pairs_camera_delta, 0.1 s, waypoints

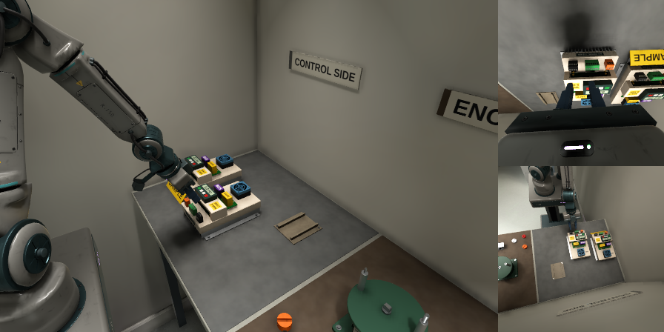R -164 85 877, 35 63 70, -61 -41 68, 29. Camera 670, -2 -85 -53

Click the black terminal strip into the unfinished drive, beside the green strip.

position x=-18 y=-21 z=+3 rotation rx=-0.1 ry=-1.9 rz=-1.3
